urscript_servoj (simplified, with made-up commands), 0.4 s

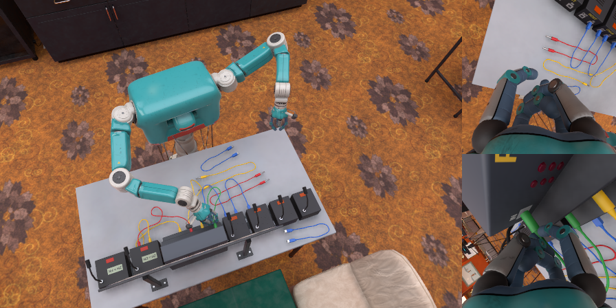R joints 78 37 -67 78 -112 52 74, 636 -65 193, 53 39 -75, -84 32 -43, 0, tips 0 18 96, 7 0 121, 0 -16 68, -8 0 122. L joints 81 118 -72 129 -71 63 6, 357 414 294, 38 -17 -91, 82 -38 42, 0, tips 0 -18 95, 12 0 123, 0 16 67, -12 0 123. Torso joints 500. Base. Camera 1033 -185 1659, -42 21 -88, 42 91 1
right: servoj([1.3536, 0.6452, -1.1769, 1.3691, -1.9541, 0.9086, 1.2908])
right: rq_move(255)
right: set_thumb([0.000, 0.018, 0.096])
right: set_index([0.007, 0.000, 0.121])
right: set_middle([0.000, -0.016, 0.068])
right: set_ring([-0.008, 0.000, 0.122])
left: servoj([1.4216, 2.0538, -1.2541, 2.2545, -1.2344, 1.0975, 0.1035])
left: rq_move(255)
left: set_thumb([0.000, -0.018, 0.095])
left: set_index([0.012, 0.000, 0.123])
left: set_middle([0.000, 0.016, 0.067])
left: set_ring([-0.012, 0.000, 0.123])
set_torso([0.500])
set_base([0.000, 0.000, 0.0000])

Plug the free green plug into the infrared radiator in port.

right: servoj([1.3558, 0.6374, -1.1745, 1.3344, -1.9587, 0.8966, 1.2737])
right: set_thumb([0.000, 0.023, 0.085])
right: set_index([-0.001, 0.000, 0.117])
right: set_middle([0.000, -0.016, 0.075])
right: set_ring([-0.001, 0.001, 0.119])
left: servoj([1.4197, 2.0430, -1.2550, 2.2459, -1.2378, 1.0991, 0.1051])
left: set_thumb([0.000, -0.024, 0.084])
left: set_middle([0.000, 0.016, 0.075])
set_base([0.000, 0.000, -0.0002])
